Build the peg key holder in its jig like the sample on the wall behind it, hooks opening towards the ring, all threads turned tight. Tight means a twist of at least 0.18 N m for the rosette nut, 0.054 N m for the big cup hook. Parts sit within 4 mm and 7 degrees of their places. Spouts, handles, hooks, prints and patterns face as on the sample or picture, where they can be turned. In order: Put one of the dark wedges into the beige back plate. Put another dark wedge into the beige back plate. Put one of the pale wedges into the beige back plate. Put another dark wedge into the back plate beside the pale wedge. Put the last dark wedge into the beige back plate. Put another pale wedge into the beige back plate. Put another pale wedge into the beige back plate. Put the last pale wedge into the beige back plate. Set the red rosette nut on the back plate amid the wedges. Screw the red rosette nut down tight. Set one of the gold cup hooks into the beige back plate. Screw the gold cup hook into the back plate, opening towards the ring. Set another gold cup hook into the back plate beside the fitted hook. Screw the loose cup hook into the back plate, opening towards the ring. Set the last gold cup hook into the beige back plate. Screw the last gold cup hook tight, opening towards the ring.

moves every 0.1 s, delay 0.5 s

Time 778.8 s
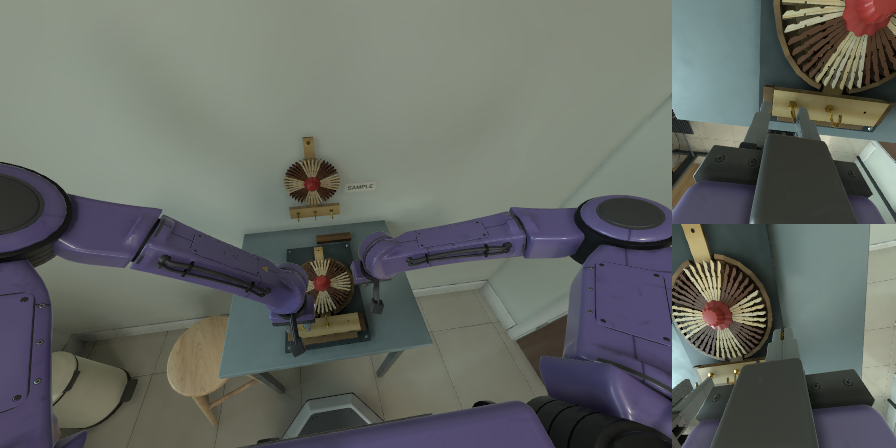C547 R523642330495597525599500516003e602559305 L478651301500600500600500510038e421535288

L502501527500496500500
L509501520500496500500
L515500511500496500500
L518500499500496500500
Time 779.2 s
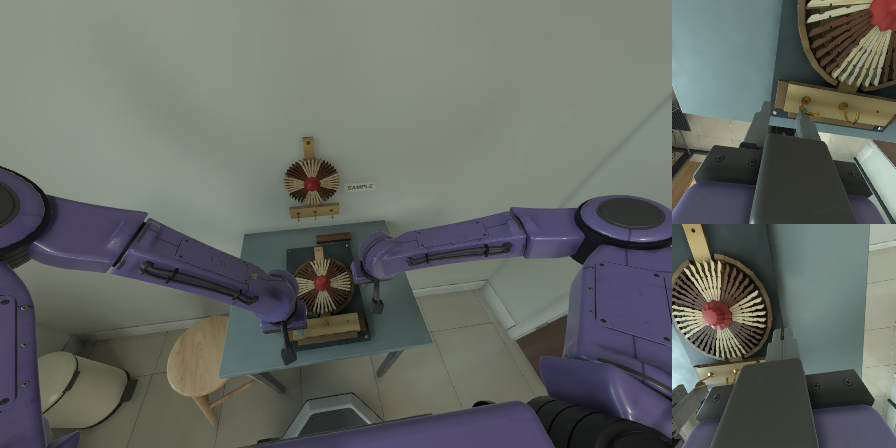C547 R523642330495597525599500516003e602559305 L473651299500600500599500513038e418534286

L518500487500496500500
L516500482500493500500
L513500484500487500500e516492500
L511500491500481500500e515495501
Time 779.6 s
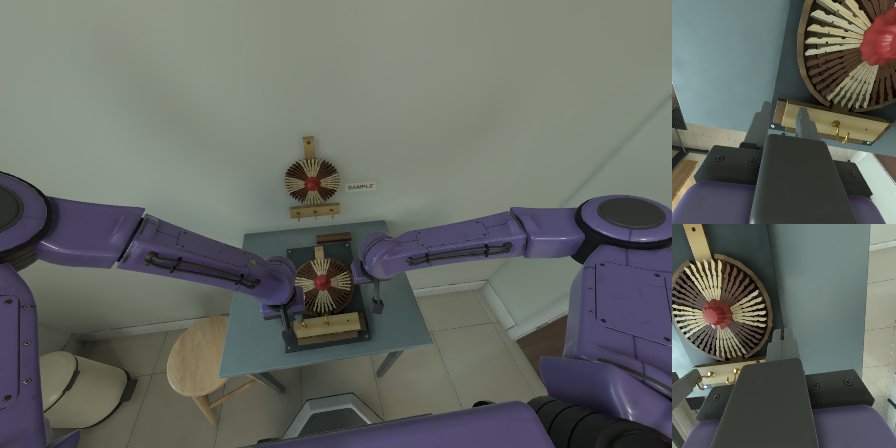C547 R523642330496597525599500516003e603559304 L472651307500600500598500518038e417536287

L508500499500477500500
L505500503500475500500
L503500503500475500500
L501500502500479500500
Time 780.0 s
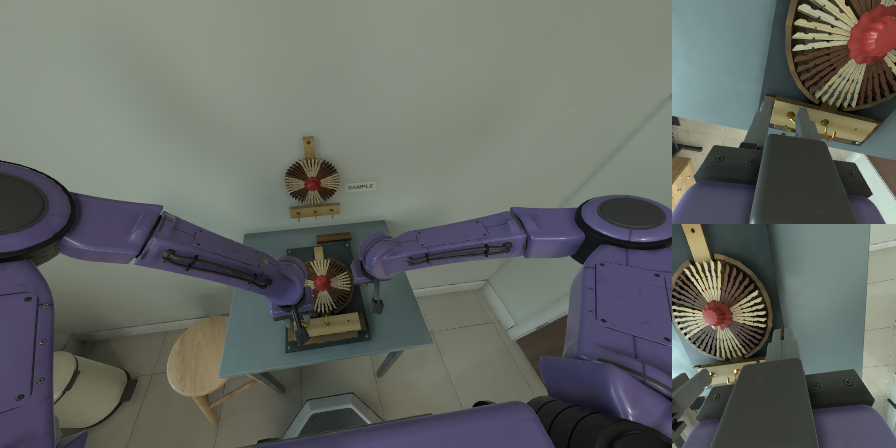C547 R523642330496597525599500516003e602559304 L478651305500600500597500523038e423535288

L500499501500486500500
hold
L500500500
hold
